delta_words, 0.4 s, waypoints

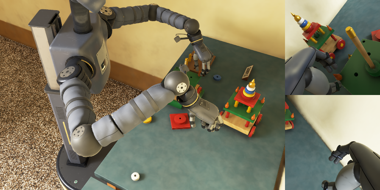R 206 774 616, 0 100 0, 99 0 -15, 48, tips 15 16 124, 23 78 125, 6 79 125, -10 40 66, -21 39 59. L 289 949 1101, 4 100 -9, -53 10 84, 26, tips 15 -26 124, 24 -68 126, 6 -67 125, -10 -40 60, -22 -41 54. Base. Camera 1101, 0 71 70, 100 0 0

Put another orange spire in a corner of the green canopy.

R right 0 open 1t500500500i500500500m500499500r500501500l501500500 L right 14 up 34 away 35 tipaway 0 open 1t500501500i500500500m500500500r500500504l501502504 B500500500
